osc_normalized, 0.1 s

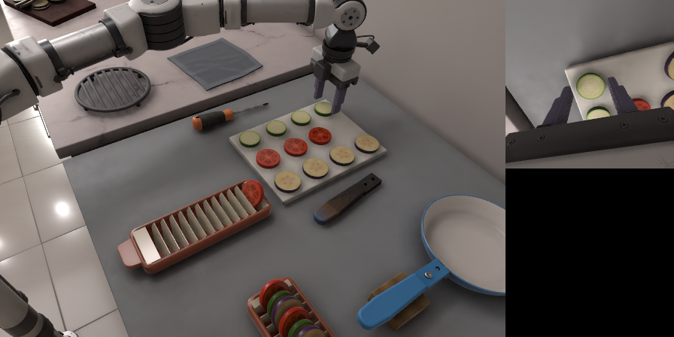R 850 -329 42, 1 0 -100, -37 -93 0, 56. Base. Camera 149 -607 593, 55 38 -74, 60 -80 3

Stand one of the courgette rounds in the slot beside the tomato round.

[0.006, 0.002, -0.014, 0.000, 0.000, 0.000, -0.01, 0.000, 0.000, 0.000]
